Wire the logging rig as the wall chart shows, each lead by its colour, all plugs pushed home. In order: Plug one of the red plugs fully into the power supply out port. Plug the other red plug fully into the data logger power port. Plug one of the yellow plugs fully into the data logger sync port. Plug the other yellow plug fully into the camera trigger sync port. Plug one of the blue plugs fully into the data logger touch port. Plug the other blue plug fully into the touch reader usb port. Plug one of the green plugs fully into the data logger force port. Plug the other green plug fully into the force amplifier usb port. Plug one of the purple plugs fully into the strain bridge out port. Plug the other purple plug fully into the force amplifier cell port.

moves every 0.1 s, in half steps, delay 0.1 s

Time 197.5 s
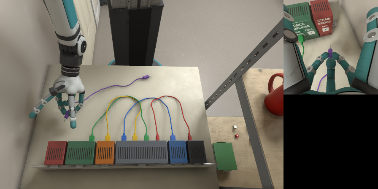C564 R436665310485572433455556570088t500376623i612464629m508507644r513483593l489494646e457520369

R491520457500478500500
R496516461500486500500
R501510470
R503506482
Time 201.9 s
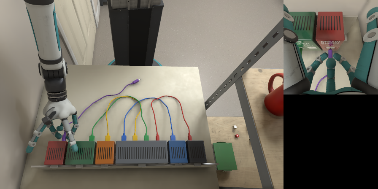C564 R434671290501572431441556558092t500376623i612464629m510513644r513483593l485494646e456531365

Rm499499502l501501501
Rm498498502
Rm498498501l501501500
Rl501501500
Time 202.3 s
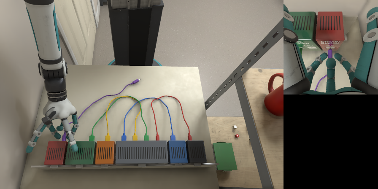C564 R434671290501572431441556558093t500376623i612464629m511514646r513483593l484494647e456531365

hold
hold
R502500514
R503502524
R504504526
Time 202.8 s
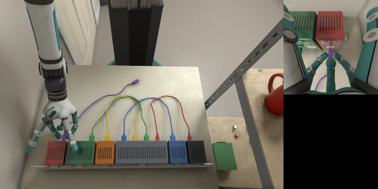C564 R434671291501572431441556558092t500376623i612464629m510513646r513483593l485495647e456530365

R503504522
R502502514
hold
hold
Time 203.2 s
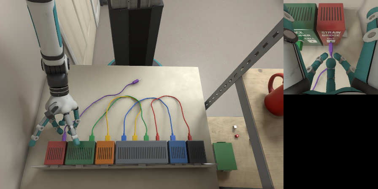C564 R435672295501572431441556558092t500376623i612464629m510513646r513483593l485495647e454530366

hold
Rm495494500l508503499
hold
Rm495493499l509503498
Rm495493497l506502497
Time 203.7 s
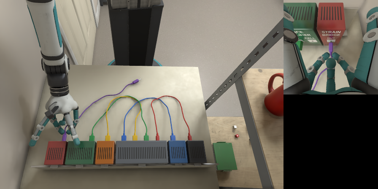C564 R435672296501572431441556558089t500376623i612464629m507509647r513483593l490497647e454530366

Rm495493496l510503495
Rm492489493l513505493
Rm491488491l513506492
Rm490488490l514508490
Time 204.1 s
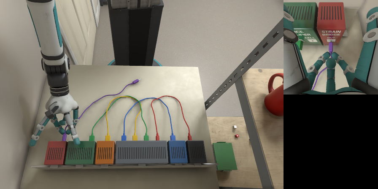C564 R435672296501572431441556558087t500376623i612464629m506507647r513483593l492496647e454530366

Rl514509490
Rm489489490l513510490
Rl513511490
hold
hold
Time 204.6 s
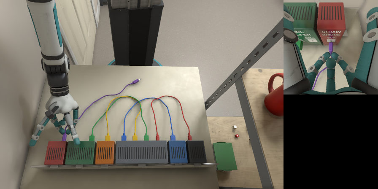C564 R435672296501572431441556558087t500376623i612464629m506507646r513483593l492497646e454530366

R500498500
R499498496
R499498490
R501498483
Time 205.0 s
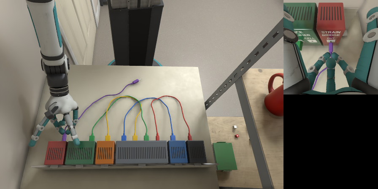C564 R435672295501572431441556558088t500376623i612464629m505509647r513483593l492498646e454530366

R502496479
R500494475
R500494473m498486494l510495495
R503494476m500483493l515493492
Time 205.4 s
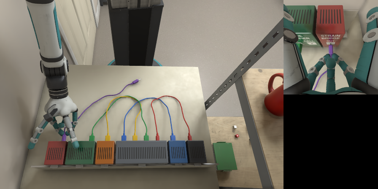C564 R435672293501573431441556558089t500376623i612464629m504512647r513483593l489503646e455531365

R503496476m501482493l519494490
Rl518494490
R499496490l518494491
R499496496l517494491
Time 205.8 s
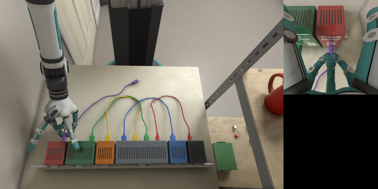C564 R435672293501573432441555559088t500375623i612464629m505509647r513483593l491498646e456531365

R501496496
hold
hold
Rm504504500l493498501
Rm504506501
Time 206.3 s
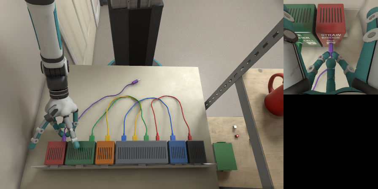C564 R435672294501573432441556559087t500375623i612464629m507506646r513483593l493495645e455531365

Rm505506501l493498501
Rm506505500l493496500
Rm505506500l493497500
Rm501504500l494499500
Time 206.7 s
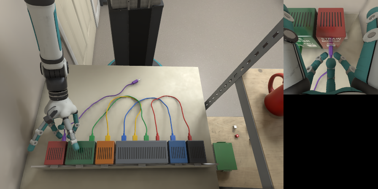C564 R435672292501572431441556558092t500375623i612464629m512512647r513483593l486493646e455531365

Rl497501501
Rm498501500l499502501
hold
hold
R501488510l501501500
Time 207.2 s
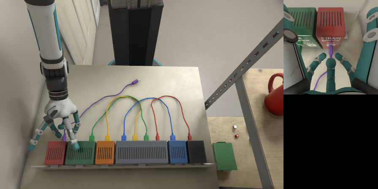C564 R435672292501572431441556558095t500375623i612464629m513517647r513483593l480493647e455531365

R501478516500498500500
R504468526498494501500
R506464534498490501500
R512468538500482500500
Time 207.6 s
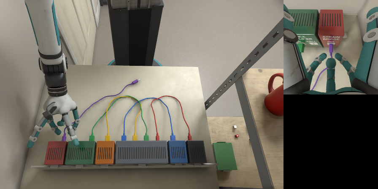C564 R435668295502572431439556556095t500375623i612464629m512517647r513483593l481493647e455527367

R518476536499472498500
R524484536499466498500
R524488536500464500500
R524486536500462500500
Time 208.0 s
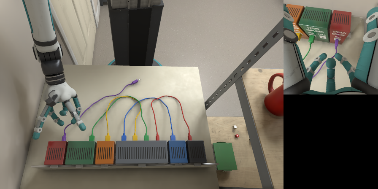C564 R439663303515572432430556544095t500376623i612464629m512517647r513483593l481494647e452522372

R524486536502462499500
R526490536502464499500
R530494535499464498500
R534496533499462498500
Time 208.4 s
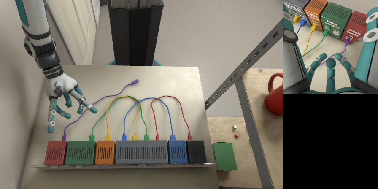C564 R444661310532572439421556524095t500375623i612464629m512517647r513483593l481494647e449520375

R534498533500462500500
R533500532500462500500
R535502531502462499500
R536502533502464499500
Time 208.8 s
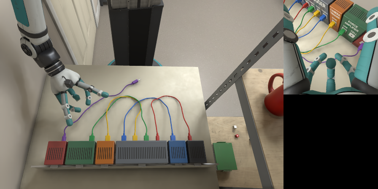C564 R452661317548572450417556500095t500376623i612464629m512517647r513483593l481494647e448521376

R536502533500464500500
R537502530499462498500
R537500530500462500500
R537500530500464500500
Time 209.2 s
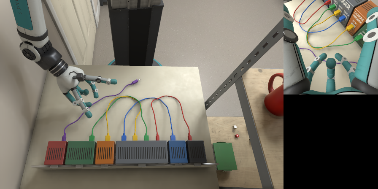C564 R460662324560572465420556478095t500376623i612464629m512517647r513483593l481494647e449522375

R537502530502464499500
R537502530502462499500
R537502530500462500500
R537502532500464500500
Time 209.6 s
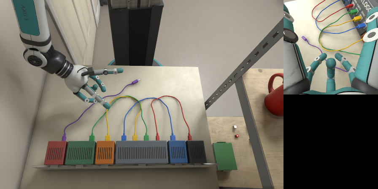C564 R468662331567572484429556457095t500376623i612464629m512517647r513483593l481494647e451523372

R537502532500464500500
R537502532500462500500
R537502530500462500500
R536506528502464499500
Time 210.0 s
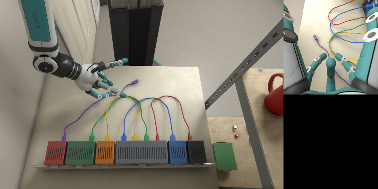C564 R476663338569572502444556439095t500376623i612464629m512517647r513483593l481494647e455524368

R536512528502464499500
R534514529500462500500
R534516529500462500500
R534518529500464500500
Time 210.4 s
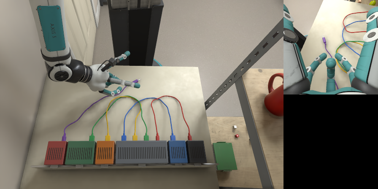C564 R483666345566572522463556426095t500376623i612464629m512517647r513483593l481494647e461526363

R533516525500466500500
R525512519500474500500
R517508514500484500500
hold
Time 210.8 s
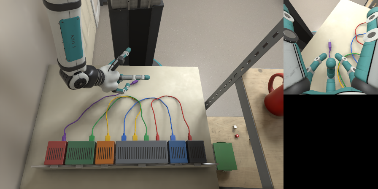C564 R489669350559572537482556419095t500376623i612464629m512517647r513483593l481494647e468528358

R502498506500498500500
R501498502
hold
hold
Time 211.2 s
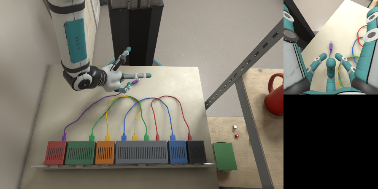C564 R490670351558572539485556419095t500376623i612464629m512517647r513483593l481494647e469529358

hold
hold
R509506508
R517518514
R527530521
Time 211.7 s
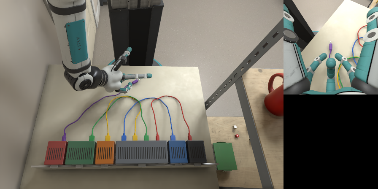C564 R492671352558572539485557419095t500376623i612464629m512517647r513483593l481494647e469529358

R531536524
R528538523
R519534515498502501500
R509526510
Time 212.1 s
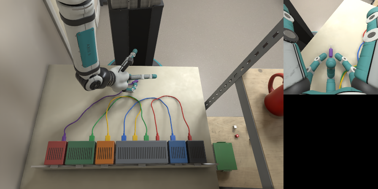C564 R497679356558572539485557419095t500376623i612464629m512517647r513483593l481494647e471534355

R504516505
R501508502
hold
R501498502
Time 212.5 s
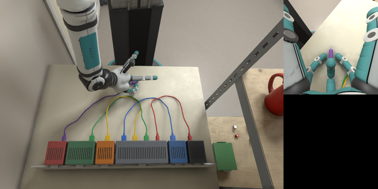C564 R498682357558572538484556419095t500376623i612464629m512517647r513483593l481494647e471538354

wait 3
Rm494493499l509503498
Rm493491496l511504496
Rm493490495l512504495
Rm492489494l512504494
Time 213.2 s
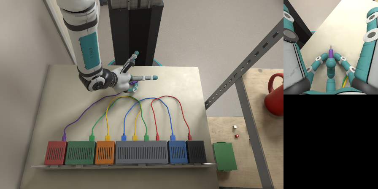C564 R498682357558572538484556419091t500376623i612464629m509512646r513483593l487496645e471538354

Rm491489492l513505492
Rl512506492
hold
Rm490492493l511508493
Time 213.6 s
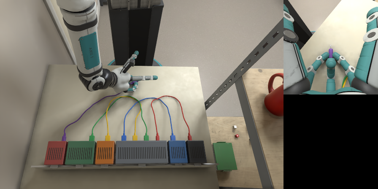C564 R498682357558572538484556419089t500376623i612464629m509509645r513483593l490494645e471538354

hold
hold
R501488502
R501474502
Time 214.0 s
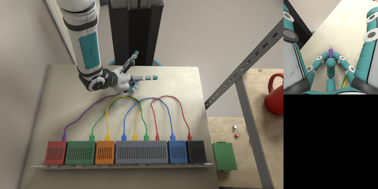C564 R498682357558572538484556419089t500376623i612464629m509509645r513483593l490495645e471538354

R498456501500504500500
R496446501502508499500
R491450497500518500500
R487460492500526500500
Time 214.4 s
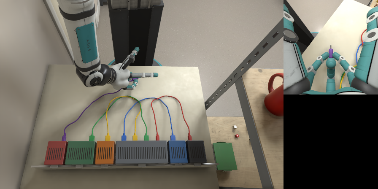C564 R498674356559572537482556419089t500376623i612464629m509509645r513483593l490495645e471530356

R484466488500532500500
R481470487500536500500
R481472487500536500500
R481472487499536498500
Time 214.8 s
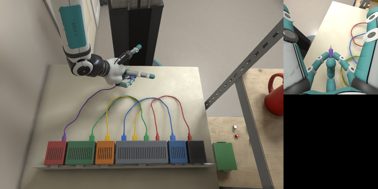C564 R495666353565572522463556426089t500376623i612464629m509509645r513483593l490495645e466522362

R481474485499536498500
R476480483500538500500
R470488478500538500500
R466494471500536500500
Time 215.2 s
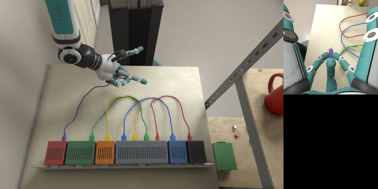C564 R490661349569572504445556439089t500376623i612464629m509509645r513483593l490495645e461517368

R463498468500536500500
R463500468500538500500
R463500468498538501500
R463500468498538501500
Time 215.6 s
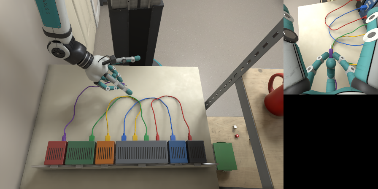C564 R482661341568572485430557457089t500376623i612464629m509509645r513483593l490495645e456517371

R463500468498538501500
R462500466500536500500
R462500466500536500500
R463500468498538501500
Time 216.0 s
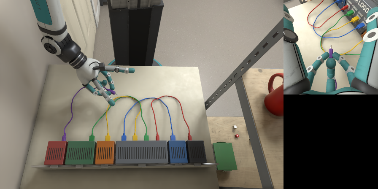C564 R473661333561572467421557478089t500376623i612464629m509509645r513483593l490495645e452518374

R464500467498538501500
R464500467498538501500
R464500465500538500500
R464498467500538500500
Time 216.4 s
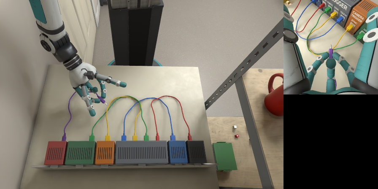C564 R465662325549572451418557500089t500376623i612464629m509509645r513483593l490495645e451518375

R464500467499536503500
R466502467499536503500
R473506467500538500500
R479510467500538500500
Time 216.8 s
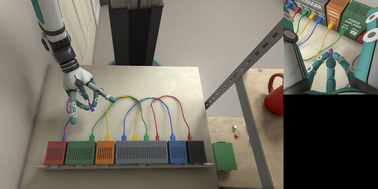C564 R456662317534572439421557523089t500376623i612464629m509509645r513483593l490495645e452519374

R483514466499538503500
R487514464499536503500
R489516466500536500500
R490516468500532500500
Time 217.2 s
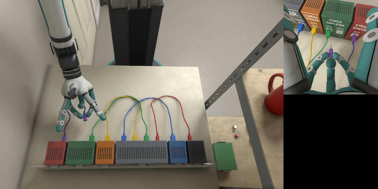C564 R452666308516572432430556544089t500376623i612464629m509509645r513483593l490495645e456521369

R492516467499524503500
R496516466499514503500
R500512473
R500506481500502500500
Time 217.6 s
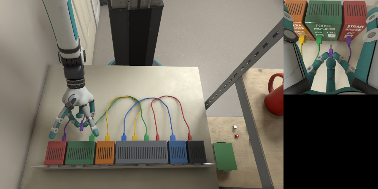C564 R449669302504572431439556556089t500376623i612464629m509509645r513483593l490495645e460525364

hold
hold
hold
hold
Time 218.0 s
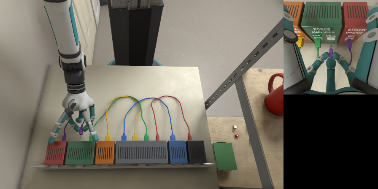C564 R449671298502572431440556557089t500376623i612464629m509509645r513483593l490495645e461527363

R500498500
hold
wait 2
R500496492
R501496483500498500500
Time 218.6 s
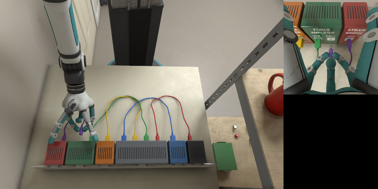C564 R449671298502572431440556557089t500376623i612464629m509509645r513483593l490495645e461527363

R500498481
R501498483
R502498487
R501498489
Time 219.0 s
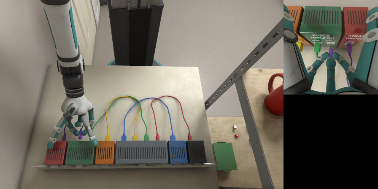C564 R449671294503572431439556556089t500376623i612464629m509509645r513483593l490495645e462528362

R500496487
R502496487
R502496485
R500496485
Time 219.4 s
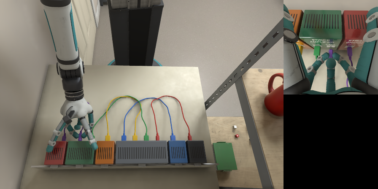C564 R449671291503572431439556556090t500376623i612464629m508510645r513483593l489496645e463528361

hold
hold
R500498494
hold
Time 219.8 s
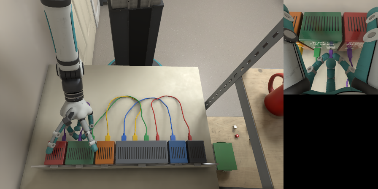C564 R449670290503573431440556557090t500376623i612464629m507511645r513483593l489497645e463528361

hold
R500498500
R500500506
R500500506
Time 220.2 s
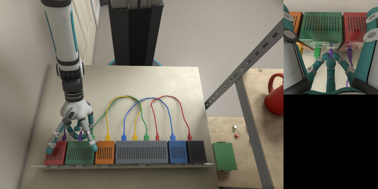C564 R449670290503573431439556556090t500376623i612464629m508511646r513483593l489496645e463528361

hold
hold
hold
Rm503504500l495499500
Rm504506500l493498500
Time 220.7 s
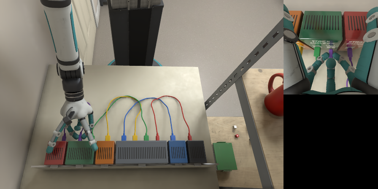C564 R449671291503572431439556556090t500376623i612464629m508510645r513483593l489495645e463528361

Rm504506500l493498500
Rl493498500
Rm500500501l498500501
Rm498498501l501501501
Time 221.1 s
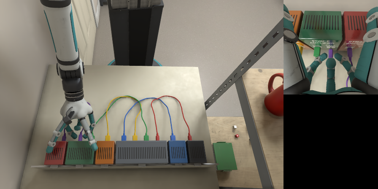C564 R449671291503572431439556556094t500376623i612464629m512516645r513483593l483493645e463528361

Rl503502502
Rm498498500
hold
hold
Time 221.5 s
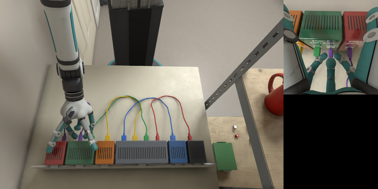C564 R449671291503572431439556556093t500376623i612464629m511514646r513483593l483495647e463528361

R500500515498502501500
R501502525499504503500
R502504527
R502504520500502500500
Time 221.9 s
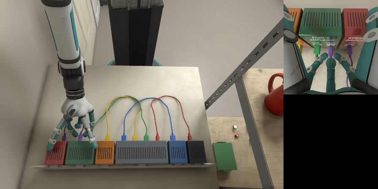C564 R449671293502572431440556557092t500376623i612464629m510513646r513483593l484495647e462528362

hold
hold
R501498502
hold
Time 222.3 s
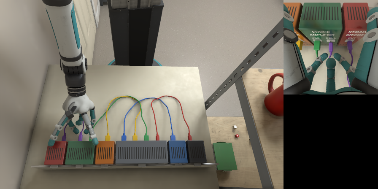C564 R449672296501572431440556557092t500376623i612464629m510513646r513483593l484495647e462528362

hold
Rm495494500l507502500
Rl508503499
Rm495494499l509503498
Rm495494497l508502497
Rm493491495
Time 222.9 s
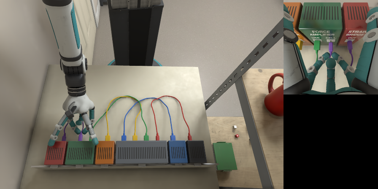C564 R449672296501572431440556557088t500376623i612464629m506509647r513483593l490497647e462528362

Rm492490494l508502495
Rm491490492l512504492
Rm489488490l515506490
Rm488489490
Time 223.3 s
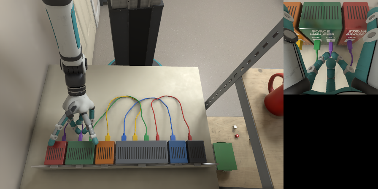C564 R449672296501572431440556558087t500376623i612464629m506506646r513483593l491496646e462528362

Rm487490490l514508490
Rm486491490
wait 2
R502498499
R501498497
R501498491
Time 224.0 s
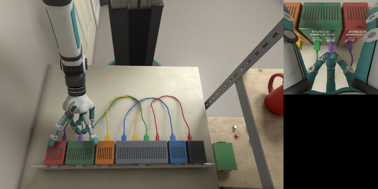C564 R449672296501572431440556558087t500376623i612464629m505507647r513483593l491497646e462528362

R501498483
R502496479
R500494475m499492496l509499496
R500492473m500486494l515496494
